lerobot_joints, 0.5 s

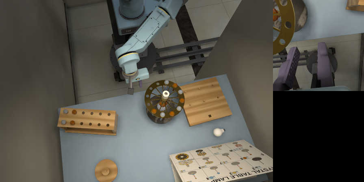R joints -30 54 -74 94 48 78 94, 638 -106 1039, 30 2 -95, 5 -100 0, 31. Torso joints 546. Base. Camera 996 -148 1947, -35 6 -94, 21 98 -2
{"j1.pos": -29.5, "j2.pos": 54.4, "j3.pos": -74.5, "j4.pos": 94.3, "j5.pos": 48.3, "j6.pos": 78.3, "j7.pos": 94.5, "grip.pos": 43, "t1.pos": 545.6, "forward.pos": 0.0, "left.pos": 0.0, "turn_left.pos": 0.0}

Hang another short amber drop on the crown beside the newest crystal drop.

{"j1.pos": -13.5, "j2.pos": 59.8, "j3.pos": -70.7, "j4.pos": 87.1, "j5.pos": 51.7, "j6.pos": 79.6, "j7.pos": 89.5, "grip.pos": 43, "t1.pos": 547.2, "forward.pos": 0.0, "left.pos": 0.0, "turn_left.pos": 0.0}
